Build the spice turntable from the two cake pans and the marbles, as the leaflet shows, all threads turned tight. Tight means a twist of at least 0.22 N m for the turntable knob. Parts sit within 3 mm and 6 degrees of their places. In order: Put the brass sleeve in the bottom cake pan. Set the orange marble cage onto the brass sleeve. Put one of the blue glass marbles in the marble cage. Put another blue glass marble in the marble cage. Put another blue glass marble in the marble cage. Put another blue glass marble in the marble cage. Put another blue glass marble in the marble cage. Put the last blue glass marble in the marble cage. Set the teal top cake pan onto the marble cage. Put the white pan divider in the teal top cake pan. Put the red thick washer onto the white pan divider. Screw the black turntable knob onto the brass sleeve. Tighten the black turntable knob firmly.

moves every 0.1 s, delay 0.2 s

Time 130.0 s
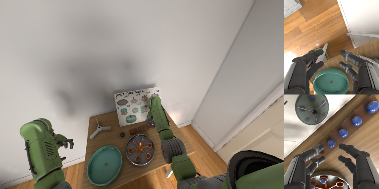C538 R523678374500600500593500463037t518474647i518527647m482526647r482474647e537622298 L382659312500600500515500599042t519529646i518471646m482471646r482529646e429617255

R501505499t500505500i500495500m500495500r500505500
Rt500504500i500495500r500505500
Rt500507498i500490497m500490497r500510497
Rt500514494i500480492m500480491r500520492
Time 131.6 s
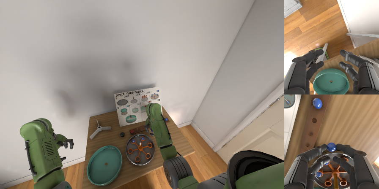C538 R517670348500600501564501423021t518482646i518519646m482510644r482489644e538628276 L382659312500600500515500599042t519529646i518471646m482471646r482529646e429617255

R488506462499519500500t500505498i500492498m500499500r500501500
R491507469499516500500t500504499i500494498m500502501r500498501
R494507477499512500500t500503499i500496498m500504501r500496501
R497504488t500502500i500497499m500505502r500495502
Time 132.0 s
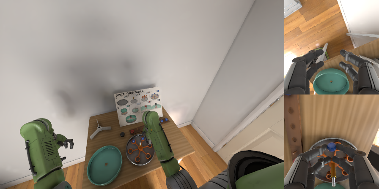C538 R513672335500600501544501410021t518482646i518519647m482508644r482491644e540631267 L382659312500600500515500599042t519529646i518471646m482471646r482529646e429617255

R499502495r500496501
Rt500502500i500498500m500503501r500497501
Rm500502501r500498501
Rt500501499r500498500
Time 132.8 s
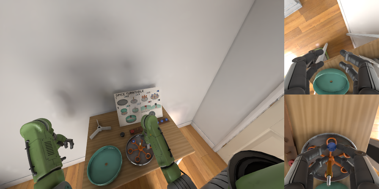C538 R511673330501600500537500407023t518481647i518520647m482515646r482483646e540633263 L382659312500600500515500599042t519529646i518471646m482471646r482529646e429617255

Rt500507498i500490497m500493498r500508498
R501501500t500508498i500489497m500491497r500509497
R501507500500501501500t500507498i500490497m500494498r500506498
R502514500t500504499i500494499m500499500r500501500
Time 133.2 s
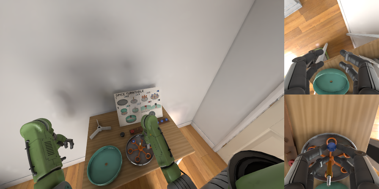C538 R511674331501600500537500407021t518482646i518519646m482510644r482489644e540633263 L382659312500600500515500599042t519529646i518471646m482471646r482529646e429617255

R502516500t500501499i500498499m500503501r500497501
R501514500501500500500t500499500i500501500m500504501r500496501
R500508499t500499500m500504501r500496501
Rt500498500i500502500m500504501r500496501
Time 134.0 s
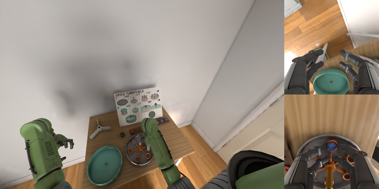C538 R511680331500600500536500407027t518479647i518522646m482514645r482485645e541637262 L382659312500600500515500599042t519529646i518471646m482471646r482529646e429617255

Ri500501500m500507501r500494501
R501497499i500498500m500504501
R501490499r500498501
R503483504
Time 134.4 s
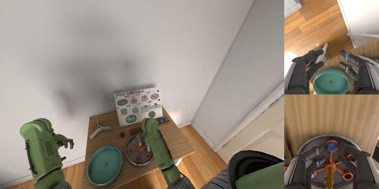C538 R511680331500600500536500407038t518474647i518528646m482525646r482475646e541637262 L382659312500600500515500599042t519529646i518471646m482471646r482529646e429617255

R509482517500499500500
R514485531
R518489541500499500500
R519492546500498500500
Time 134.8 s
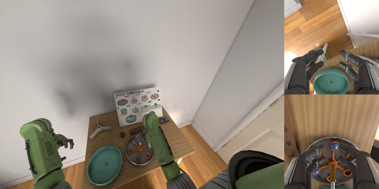C538 R514674338500600500537500407037t518474647i518526646m482526646r482474647e540633268 L382659312500600500515500599042t519529646i518471646m482471646r482529646e429617255

R520494547
R521495546501499500500
R521495546501499500500
R520496546501498500500
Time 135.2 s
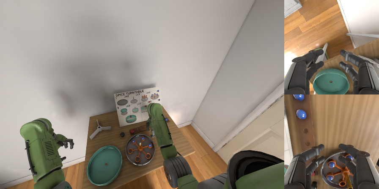C538 R521671355500600499539500408037t518474647i518526646m482526646r482474647e539629280 L382659312500600500515500599042t519529646i518471646m482471646r482529646e429617255

R518497543
R516498538
R512499528502499499500
R508500518
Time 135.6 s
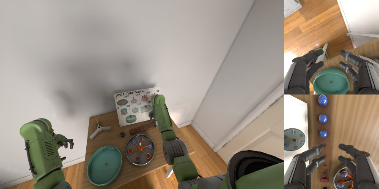C538 R530670373499600499541499409037t518474647i518526646m482526646r482474647e539623297 L382659312500600500515500599042t519529646i518471646m482471646r482529646e429617255

R504500507
hold
hold
R500499499
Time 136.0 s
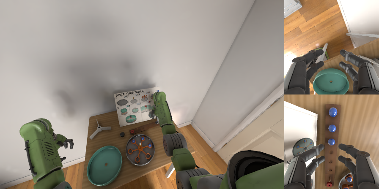C538 R532670380500600500541500409037t518474647i518526646m482526646r482474647e540620304 L382659312500600500515500599042t519529646i518471646m482471646r482529646e429617254

hold
hold
hold
hold
R500507498
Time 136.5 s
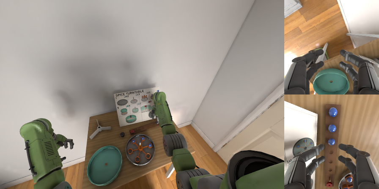C538 R532670380500600501541500409037t518474647i518526646m482526646r482474647e540620304 L382659312500600500515500599042t519529646i518471646m482471646r482529646e429617255

R499516498499500501500
R499523499
R500524500t500503500i500498500m500498500r500503500
R500519499t500505500i500496500m500495500r500505500
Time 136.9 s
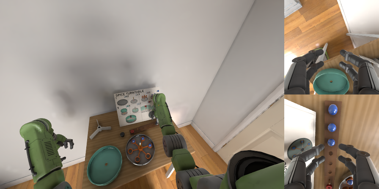C538 R532675380500600499541500409037t518474647i518526646m482526646r482474647e540622304 L382659312500600500515500599042t519529646i518471646m482471646r482529646e429617255

R501512498t500505500i500496500r500505500
R501505498t500505500i500496500m500495500r500505500
Rt500504500i500496500m500495500r500505500
R500499499i500496500
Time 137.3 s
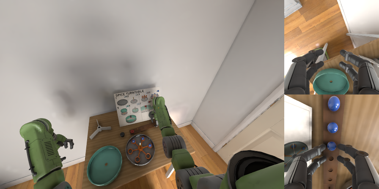C538 R532682380500600499541500409028t518479647i518523646m482522646r482478647e540624303 L382659312500600500515500599042t519529646i518471646m482471646r482529646e429617254

Rt500503499i500496499m500496499r500504499 L500499499
R500498499t500507497i500490496m500491496r500510496
R501492499t500511496i500486495m500487495r500513495
R500486497500502500500t500509497i500488496m500491497r500510496
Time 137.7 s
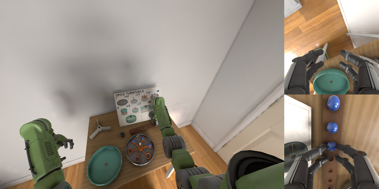C538 R532682380500600500541500409022t518481647i518520646m482517646r482483646e540625303 L382659312500600500515500599042t519529646i518471646m482471646r482529646e429617255

R495483487500507500500t500510497i500487496m500494498r500506498
R490484476500513500500t500508497i500489496m500499500r500501500
R487487467500517500500t500506498i500491497m500502501r500498501
R487489463500518500500t500504499i500493499m500504502r500496502
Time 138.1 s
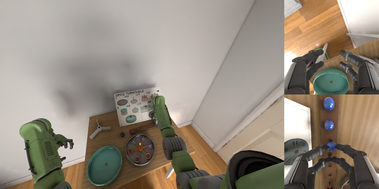C538 R530677376499600500535500406020t518483646i518519646m482507642r482493642e540624302 L382658312500600500515500599042t519529646i518471646m482471646r482529646e429617254

R488491462500518500500t500503499i500495499m500506502r500494502
R488492462499518500500t500502499i500496499m500506502r500494502
R489494461499518500500i500497500m500505502r500495502
R489495461499518500500i500498499
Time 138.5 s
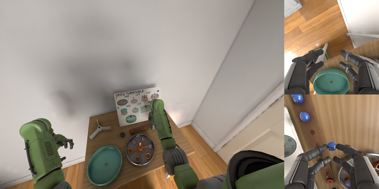C538 R525673362500600501510501401021t518482646i518520646m482512644r482489644e539629290 L382658312500600500515500599042t519529646i518471646m482471646r482529646e429617255

R490495460499518500500t500504499i500495498m500499500r500501500
R490495461499518500500t500504499i500493498 L501499499
R489497461499518500500t500505499i500492498m500497499r500503499
R488498461499519500500i500493498
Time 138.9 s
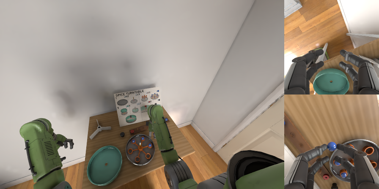C538 R520670346500600501484501401022t518482646i518520646m482514646r482486646e539632276 L382659312500600500515500599042t519529646i518471646m482471646r482529646e429617255

R487500461499519500500t500504499i500495499m500499500r500501500
R486502462499518500500t500503499i500496499m500502500r500498500
R484506463499517500500t500502499i500497499m500503501r500497501
R484508466499517501500i500497499m500503501r500497501
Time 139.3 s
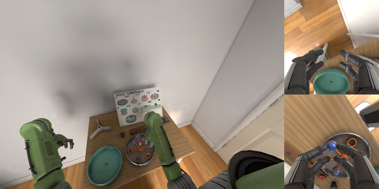C538 R515670330500600501458501409021t518482647i518520647m482512645r482488645e541634264 L382659312500600500515500599042t519529646i518471646m482471646r482529646e429617255

R486507474499514501500m500503501r500497501
R489506483499509500500r500499500
R494504492499505500500i500496499m500500499
Rt500504499i500494498m500498499r500502499
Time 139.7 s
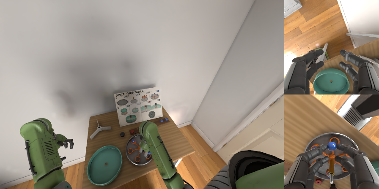C538 R508672318500600501440500420022t518482646i518520647m482516646r482485646e543638256 L382659312500600500515500599042t519529646i518471646m482471646r482529646e429617255

Rt500505499i500493498m500496499r500503499
R501499499i500492498m500496499r500504499
hold
Rt500504499i500494498m500499500r500501500
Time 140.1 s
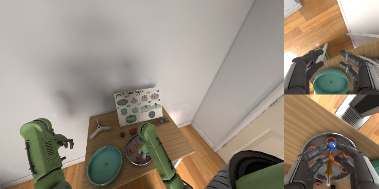C538 R507673317500600500437500422021t518482647i518520646m482514645r482487645e543638255 L382659312500600500515500599042t519529646i518471646m482471646r482529646e429617255

Rt500503499i500496499m500502501r500498501
Ri500497499m500503501r500497501
Rt500502499m500504501r500497501
Ri500498499r500497501e504481493
hold
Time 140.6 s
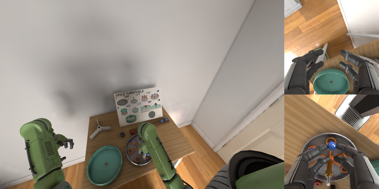C538 R507673317500600500437500422022t518482647i518520647m482514645r482487645e543638255 L382659312500600500515500599042t519529646i518471646m482471646r482529646e429617255

hold
R501505500
R501510500i500496499m500499500r500501499
R501512500i500495499e501506499
R501512500i500496499e502503497
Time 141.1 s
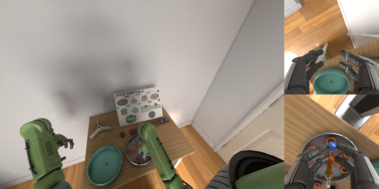C538 R507675317500600500437500422022t518482647i518520646m482516646r482484646e543639255 L382658312500600500515500599042t519529646i518471646m482471646r482529646e429617255

R501511500t500501500i500499500r500500501e502502497
R501509499501500500500t500499500i500501500m500501500r500498501
Ri500502500m500503500r500497501
R501501499t500498500i500503500m500504500r500497500
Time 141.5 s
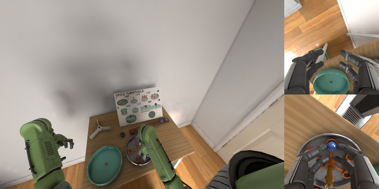C538 R507679317500600500437500422023t518482647i518520647m482515646r482485646e544641254 L382658312500600500515500599042t519529646i518471646m482471646r482529646e429617255

Rt500497500i500503500m500504500r500496500
Rt500493500i500506500m500506500r500492500
Rt500492500m500507501r500492500
Ri500503500m500506501
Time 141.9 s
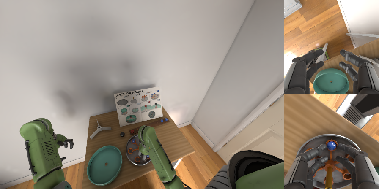C538 R507680317500600500437500422028t518479647i518523647m482519646r482481646e544641254 L382658312500600500515500599042t519529646i518471646m482471646r482529646e429617255

R501492499t500498500
R502484500t500501500i500499500m500502500r500498500
R511481511t500501500
R523483524
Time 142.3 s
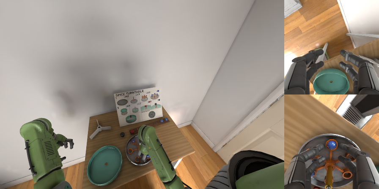C538 R507678317500600500437500422039t518472647i518527647m482525647r482474646e544641254 L382658312500600500515500599042t519529646i518471646m482471646r482529646e429617255

R529488536
R530493543
R529495546
R527496547
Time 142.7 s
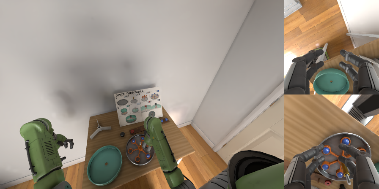C538 R516672329500600500437500422037t518473647i518526647m482526646r482473646e542636260 L382658312500600500515500599042t519529646i518471646m482471646r482529646e429617256

R524497548
R523497549
R522497549
R521498549
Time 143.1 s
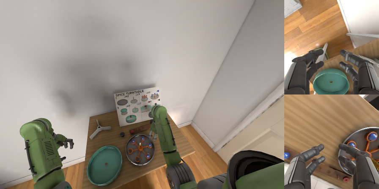C538 R527671349500600499437499422037t518473647i518526647m482526646r482473646e541633275 L382658312500600500515500599042t519529646i518471646m482471646r482529646e429617255

R520498550
R520498550
R519498548
R517499545
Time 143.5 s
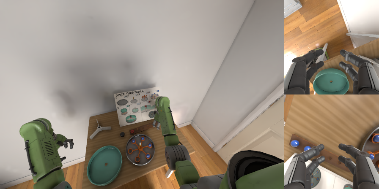C538 R537670372500600499438499422037t518473647i518526647m482526646r482473646e543626298 L382658312500600500515500599042t519529646i518471646m482471646r482529646e429617255

R513499536
R509498525
R505498513
hold
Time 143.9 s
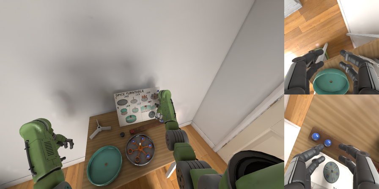C538 R543670386500600499437499422037t518473647i518526647m482526646r482473646e544620309 L382658312500600500515500599042t519529646i518471646m482471646r482529646e429617254

hold
hold
hold
hold
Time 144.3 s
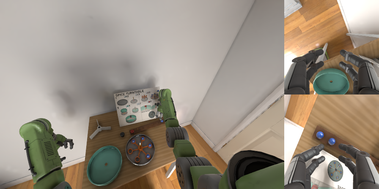C538 R544670389500600500437500422037t518473647i518526647m482526646r482473646e545618312 L382658312500600500515500599042t519529646i518471646m482471646r482529646e429617255

R500500499
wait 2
R500507498
R500516498
R500522498
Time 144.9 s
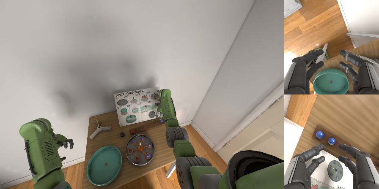C538 R544670389500600500437500422037t518473647i518526647m482526646r482473646e545619312 L382658312500600500515500599042t519529646i518471646m482471646r482529646e429617255

R500523499500500500500t500503500i500497500m500498500r500502500
R500519499t500505500i500495500m500495500r500504500
R500512499t500505500i500495500r500504500
R500505498t500505500i500495500m500495500r500504500
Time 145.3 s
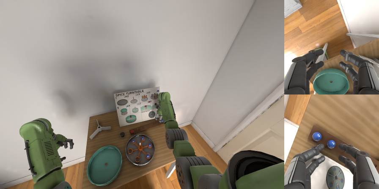C538 R543680389500600500437500422034t518475647i518525647m482525646r482474646e545621312 L382658312500600500515500599042t519529646i518471646m482471646r482529646e429617255

Rt500504500i500496500m500495500r500504500
Rt500503500i500497500r500504500
Rt500504499i500495499m500496499r500504499
R501498499t500511496i500484494m500486495r500514495
